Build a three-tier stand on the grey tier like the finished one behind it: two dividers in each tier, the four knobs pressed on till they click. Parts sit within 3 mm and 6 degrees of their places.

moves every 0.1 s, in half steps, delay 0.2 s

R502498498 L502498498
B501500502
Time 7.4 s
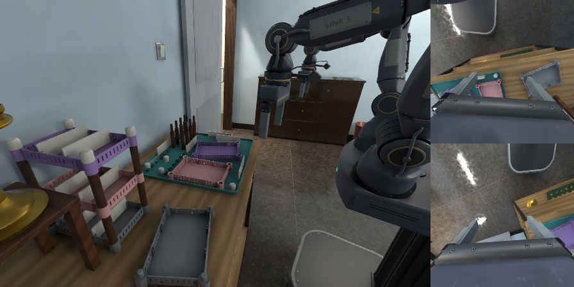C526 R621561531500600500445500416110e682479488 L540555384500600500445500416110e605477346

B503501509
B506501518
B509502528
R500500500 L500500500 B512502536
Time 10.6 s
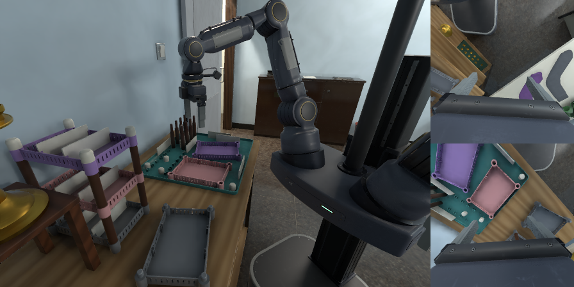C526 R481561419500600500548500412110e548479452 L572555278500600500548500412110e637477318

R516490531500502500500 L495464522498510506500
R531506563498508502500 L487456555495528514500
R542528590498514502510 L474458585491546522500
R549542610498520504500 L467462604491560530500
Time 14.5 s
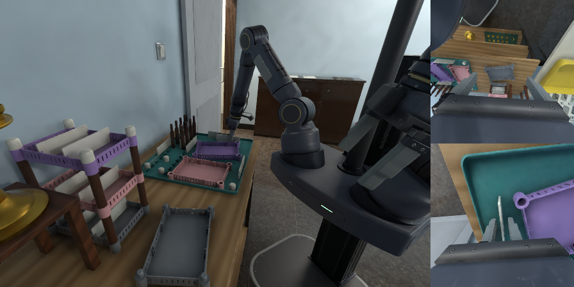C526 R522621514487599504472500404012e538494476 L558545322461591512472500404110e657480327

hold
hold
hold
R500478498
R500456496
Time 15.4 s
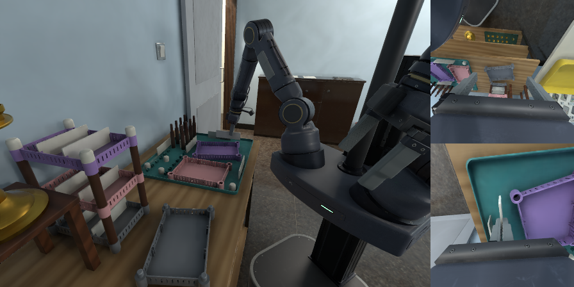C526 R521612511487599504472500404003e542488469 L558545322461591512472500404110e657480327

R471478387500496500500
R470482379500496500500
R468484371500494500500
R466486371500494500500
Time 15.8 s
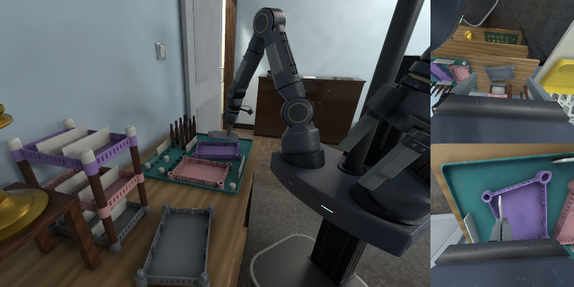C526 R514606485487599504474501403003e550480459 L558545322461591512472500404110e657480327

R466488373500494500500
R466488371498494500500
R466488369498494500500
R468490369500494500500
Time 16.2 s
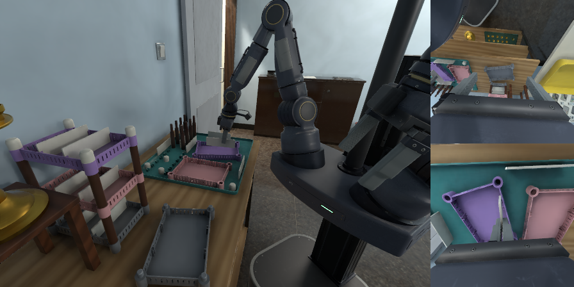C526 R508604461487599504479501402003e553477454 L558545322461591512472500404110e657480327

R468492371500494500500
R466492371498492500500
R468494373498492500500
R468494371498492500500
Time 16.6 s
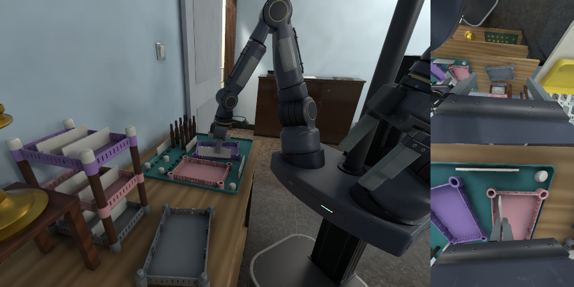C526 R500602432487599503484501401003e547477442 L558545322461591512472500404110e657480327

R466496373498494500500
R468498375498494500500
R468498373498494500500
R468500373498494502500
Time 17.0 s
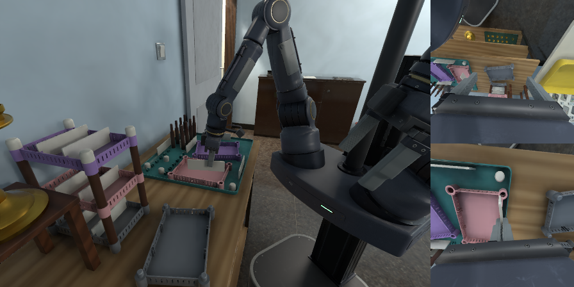C526 R493602404487599502489501401003e540480426 L558545322461591512472500404110e657480327

R466502371498494502500
R466506373500494500500
R468512377500496500500
R473518389
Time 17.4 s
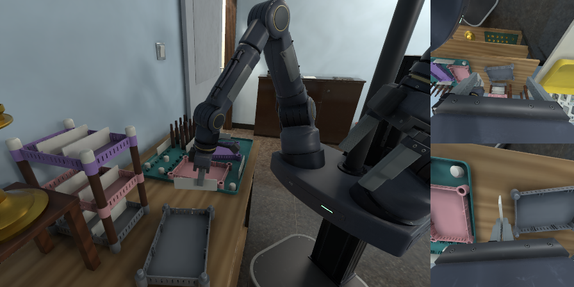C526 R486602375487599502494501400003e535487408 L558545322461591512472500404110e657480327

R480526415
R485532447498498500500
R491526474
R498518494
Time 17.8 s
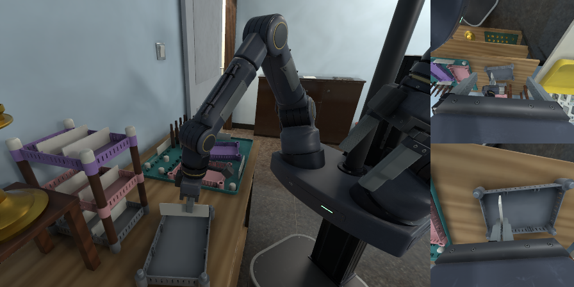C526 R481608356487599502495501400003e531497394 L558545321461591512472500404110e658480327

R500508502
hold
hold
hold
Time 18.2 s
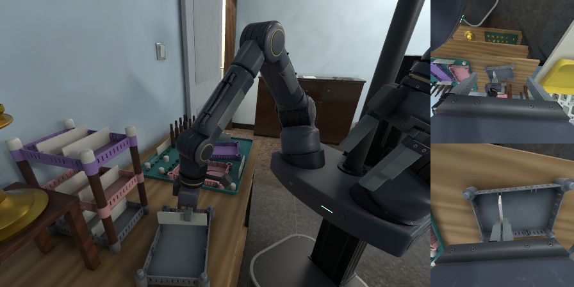C526 R480611355487599501495501400003e530498393 L558545321461591512472500404110e658480327

hold
hold
R502498504
R502498506
R502498504
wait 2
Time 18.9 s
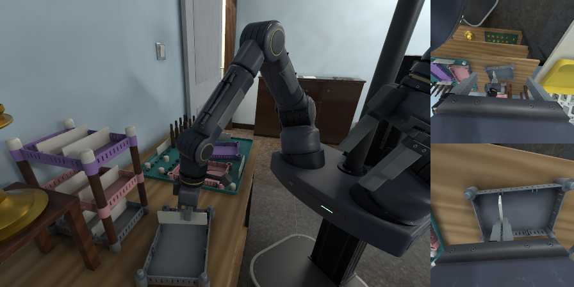C526 R481611355487599501495501400003e530498393 L558545322461591512472500404110e658480327

R502500500500500502500
R504504500
R506508500
R504510502
R502510502
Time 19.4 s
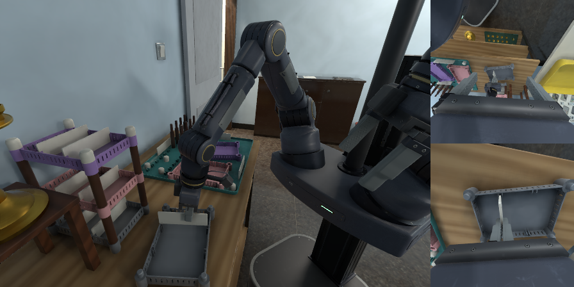C526 R481612355486599501495501400003e530499392 L558545321461591512472500404110e658480327

R502510502
R502510502
R500510502
R500510502
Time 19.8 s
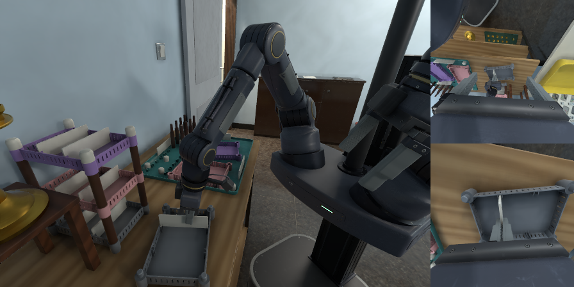C526 R481615355486599501495501400003e529500391 L558545321461591512472500404110e658480327

R500508502
R502510502
R502510502
R502510502
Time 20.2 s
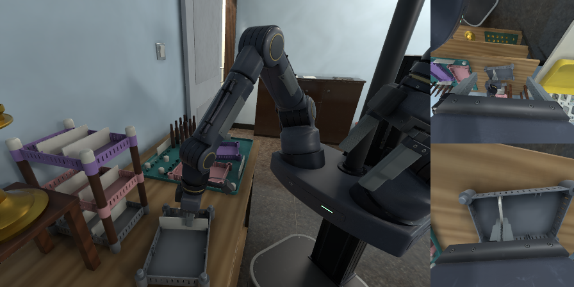C526 R481617355486599501495501400003e529501390 L558545322461591512472500404110e658480327

R500510502
R500510502
R500506502
hold
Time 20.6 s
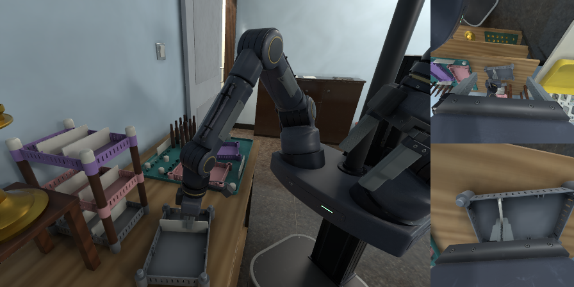C526 R481619355486599501495501400003e528502389 L558545321461591512472500404110e658480327

hold
R500498502
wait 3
R502498500500500500514
hold
hold
R500500502
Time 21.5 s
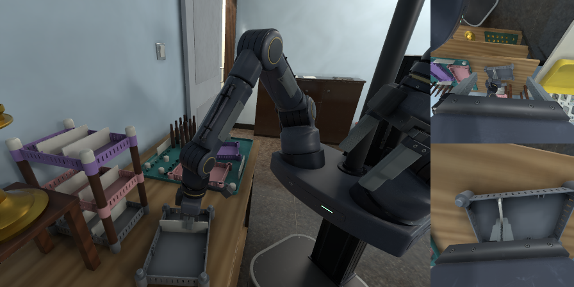C526 R481619355486599502495501400003e528503389 L558545321461591512472500404110e658480327

hold
hold
R502490502
R502472502
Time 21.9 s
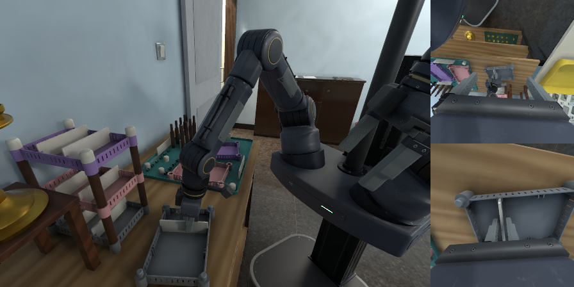C526 R481619355486599501495501400017e528503389 L558545321461591512472500404110e658480327

R502460508498500500509
R505458524
R510464550
R516474585500502500500
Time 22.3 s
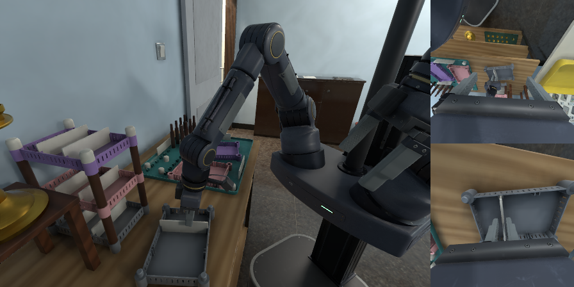C526 R482612357486599501495500400017e530498393 L558545321461591512472500404110e658480327

R519482613
R522488631500504500500
R522492631
R524492635502506500500
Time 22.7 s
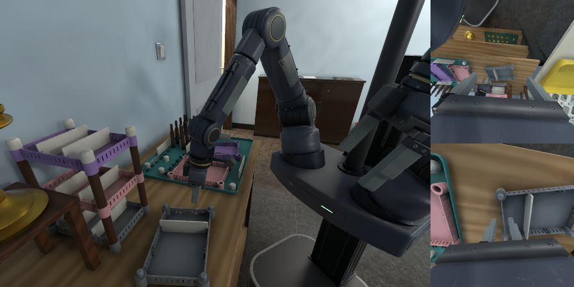C526 R485608380486599501494500400026e533488408 L558545322461591512472500404110e658480327

R524494631502506500500
R524494633500506500500
R522496631500506500500
R524498631502508500500
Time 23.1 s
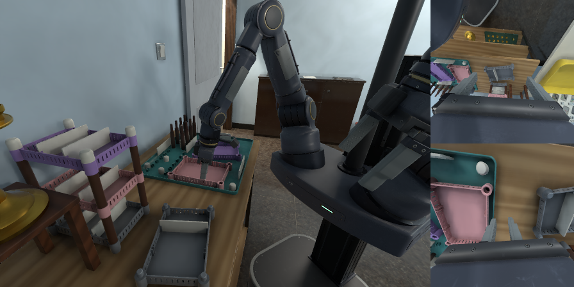C526 R491607412486599501489499401026e536482426 L558545322461591512472500404110e657480327

R524498635502508500500
R524496633500506500500
R522498633500506500500
R524500633500508500500
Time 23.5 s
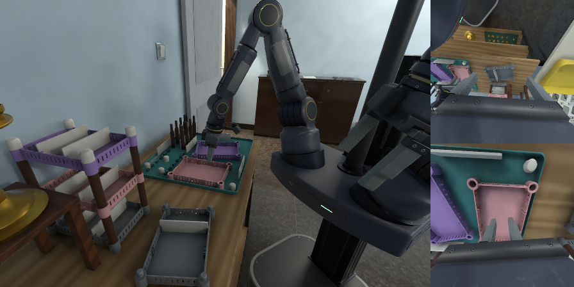C526 R495606438486599502485500401026e541480444 L558545322461591512472500404110e657480327

R522500629500508500500
R522500635502506500500
R524500633502504500500
R524502633500506500500
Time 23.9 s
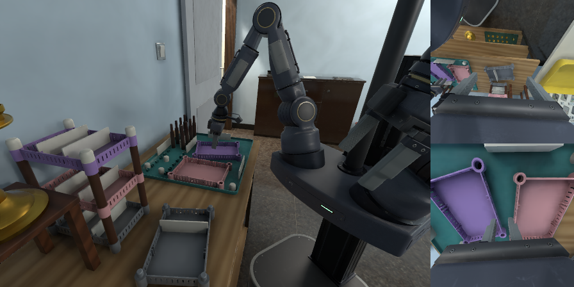C526 R500607467486599502479499402026e546481456 L558545322461591512472500404110e657480327

R524504635500506500500
R524506633502504500500
R524506629502504500500
R524508631
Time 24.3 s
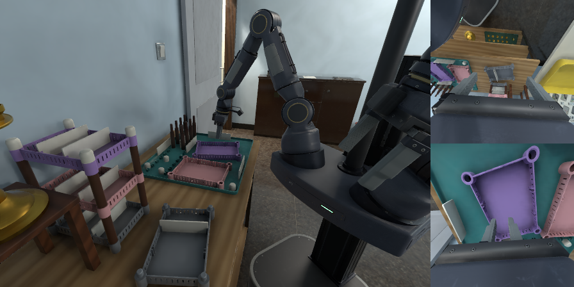C526 R504607496486599503475499403026e545484465 L558545322461591512472500404110e657480327

R522510617
R518514591
R513516563
R508514532
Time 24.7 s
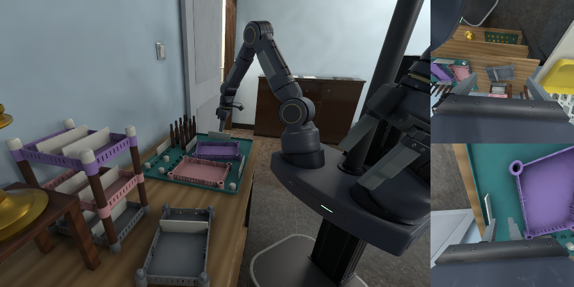C526 R509610522486599503474499403026e540492475 L558545322461591512472500404110e657480327

R503510512
hold
R502500498500502500500
hold
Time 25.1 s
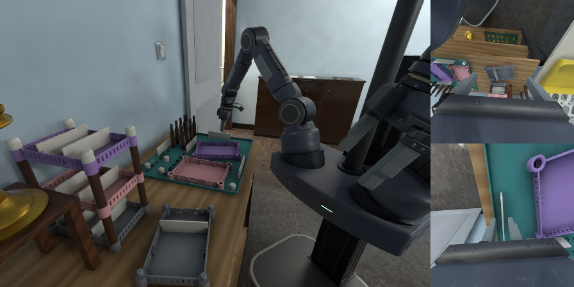C526 R509612526486599504474500403026e539495478 L558545322461591512472500404110e657480327

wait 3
R500498498
hold
R502498498
hold
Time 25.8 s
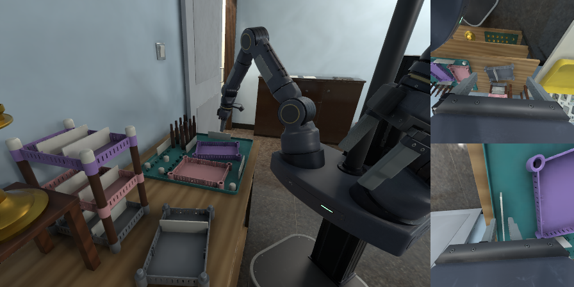C526 R509613526486599503473500404026e539495478 L558545322461591512472500404110e657480327

hold
R502520498
R500540498500502500500
R500540500502504500500
R500530500502504500474
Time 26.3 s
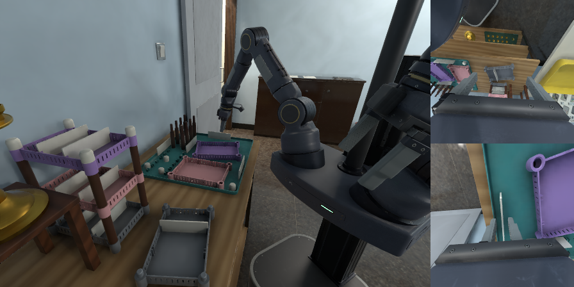C526 R510616525486599503473500404026e538497480 L558545322461591512472500404110e657480327

R500516498
hold
R502498500
hold
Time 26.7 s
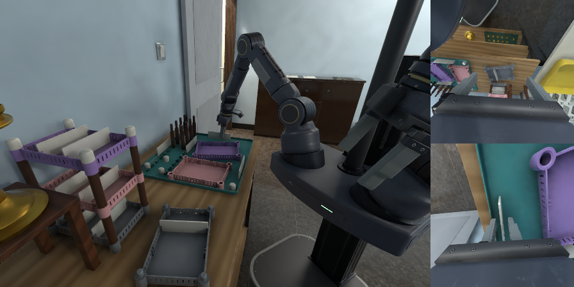C526 R509622526487599504471500404026e536500481 L558545322461591512472500404110e657480327

hold
hold
hold
R502476498
R500454490
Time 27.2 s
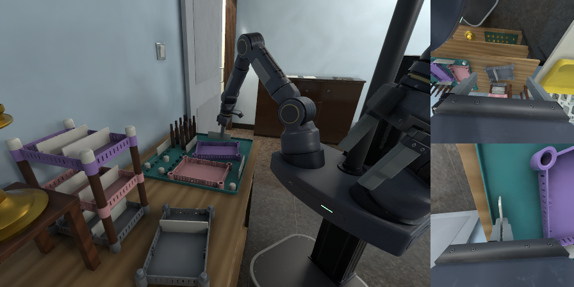C526 R509622526486599504471500404003e536500482 L558545322461591512472500404110e657480327

R494446460
R490448426500498500500
R487458397
R484468377500496498500
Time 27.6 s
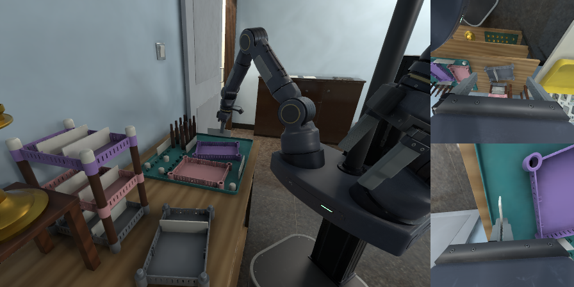C526 R508612520486599505471501404003e540491473 L558545322461591512472500404110e657480327

R482478371
R480482371498496500500
R480484371498494500500
R482486365500494500500
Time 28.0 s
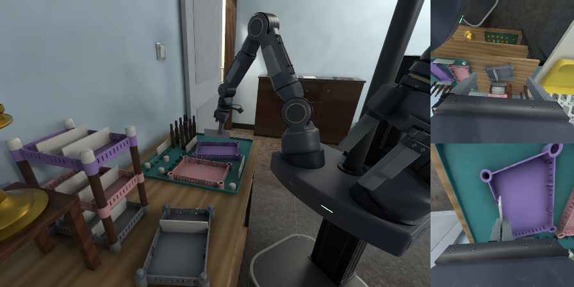C526 R505606493487599505474501404003e546482461 L558545322461591512472500404110e657480327

R482488367500494500500
R480488365498494500500
R480490367498494500500
R480492367500494500500
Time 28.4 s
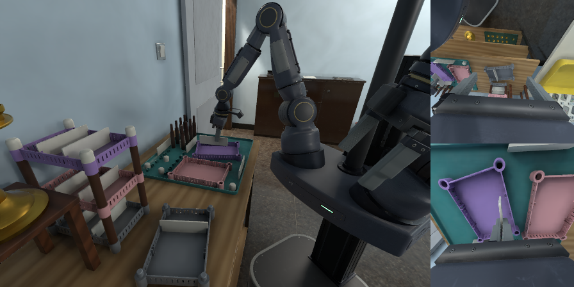C526 R500604464487599504479501402003e549479455 L558545322461591512472500404110e657480327

R482492367500494500500
R480492367498494502500
R480494369498494502500
R482496367498494500500
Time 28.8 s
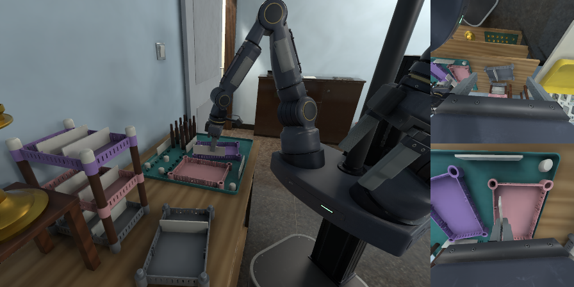C526 R496602435486599504484501401003e544479445 L558545322461591512472500404110e657480327

R482496367500494500500
R480496367500494500500
R482498369498494500500
R482500371498494500500
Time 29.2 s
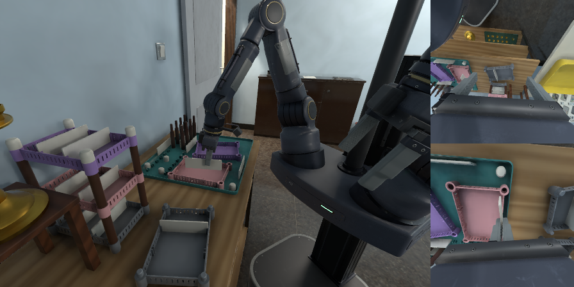C526 R491601405486599503488502401003e538481428 L558545322461591512472500404110e657480327

R482500373498494502500
R482502371498494502500
R482506371
R480508371500496500500
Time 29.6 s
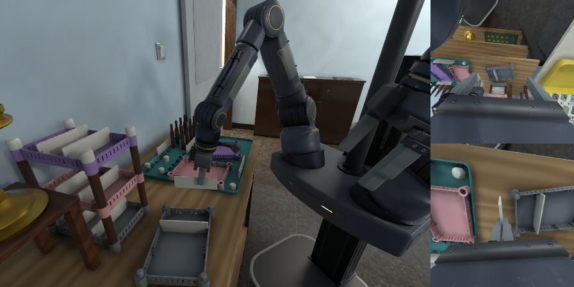C526 R487601376486599502493501400003e533487411 L558545322461591512472500404110e657480327

R480512373
R482520381498498500500
R488528408
R491530440
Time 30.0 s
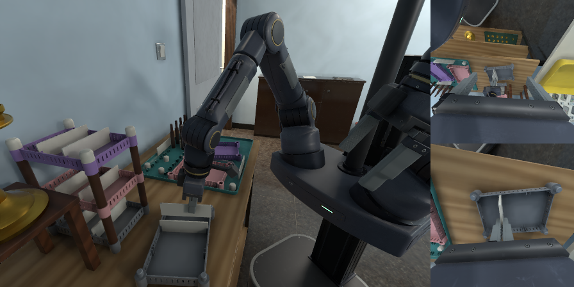C526 R483604347486599502495501400003e529499392 L558545321461591512472500404110e658480327

R495526470
R498518492
R498508502
hold
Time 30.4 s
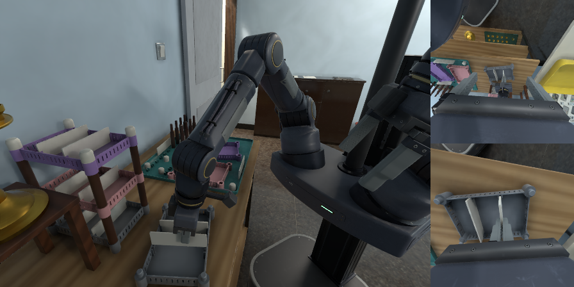C526 R482610335486599502495501400003e528506385 L558545321461591512472500404110e658480327

hold
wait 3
R500498504
hold
R500498504
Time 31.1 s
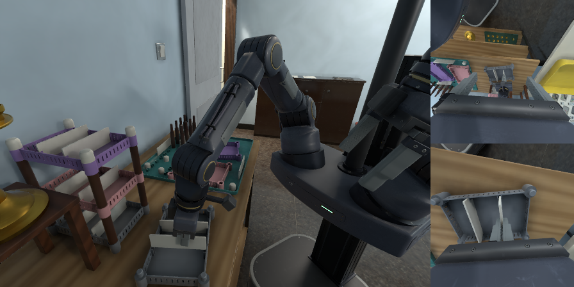C526 R481611336486599501495501400003e527506385 L558545321461591512472500404110e658480327

hold
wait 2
R500502502
R498508502500498500500
R498510502
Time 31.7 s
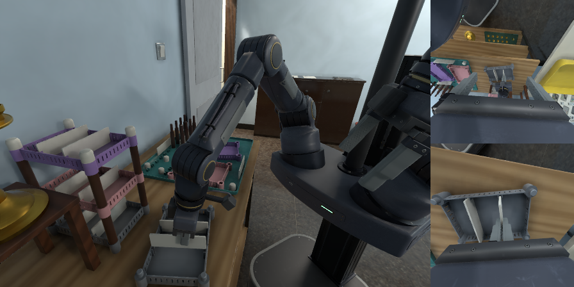C526 R481611336486599501495501400003e527506385 L558545321461591512472500404110e658480327

R500510502
R502510502
R502510502
R502510502
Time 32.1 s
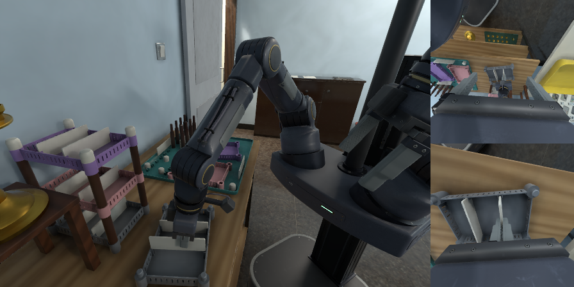C526 R481614336486599501496501400003e526508385 L558545321461591512472500404110e658480327

R500508502
R500508502
R500510502
R502510502
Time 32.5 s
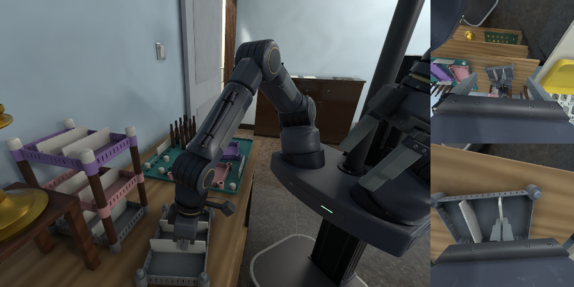C526 R481616336486599501496501400003e526509384 L558545321461591512472500404110e658480327

R502510502
R502510502
R500510502
R500508502
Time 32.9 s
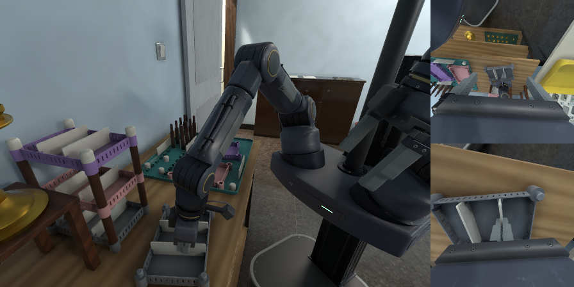C526 R481619336486599501496501400003e526511383 L558545321461591512472500404110e658480327

hold
hold
R500498502
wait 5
R502498502500500500514
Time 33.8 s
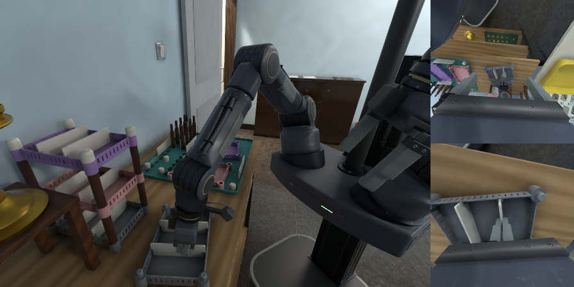C526 R481619336486599501496501400003e525511383 L558545321461591512472500404110e658480327

hold
hold
hold
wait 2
R500488502
